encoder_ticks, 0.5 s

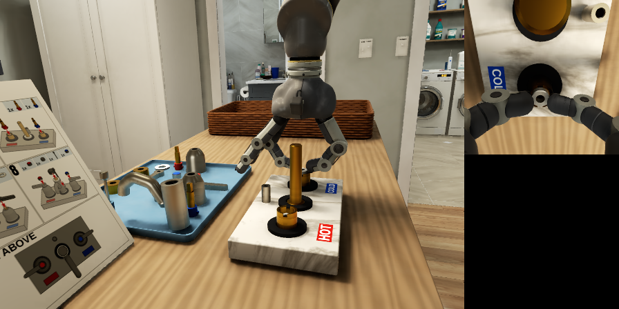R joints 34 22 29 131 -31 33 0, 471 -54 908, 2 0 -100, 100 7 2, 13, tips 0 -20 158, 30 113 166, 0 16 160, -30 113 166. Torso joints 778. Base. Camera 327 537 1117, 43 -86 -28, -90 -43 -5
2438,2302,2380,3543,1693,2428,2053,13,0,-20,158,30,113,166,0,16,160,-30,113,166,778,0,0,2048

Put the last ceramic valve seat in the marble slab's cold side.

2438,2302,2379,3543,1693,2428,2053,24,0,-24,158,30,117,163,0,22,160,-30,117,163,778,0,0,2048
